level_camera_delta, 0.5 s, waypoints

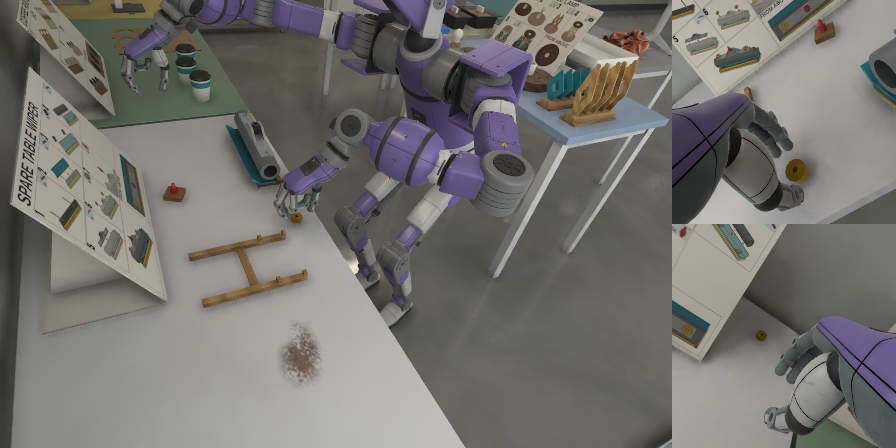R -390 488 989, 0 100 0, -92 0 -40, 37, tips 15 21 124, 24 73 125, 6 72 125, -10 40 66. L -12 613 733, 0 100 0, 91 0 42, 40, tips 15 -19 124, 24 -74 125, 7 -74 125, -10 -41 66. Base. Camera 1428, 8 66 75, 99 -11 0

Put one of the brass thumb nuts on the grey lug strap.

R500500500500500500499t500500500i500500501m500500500r500500500 L498522501500500500499t500499500i500501500m500501500r500500499 B500500500
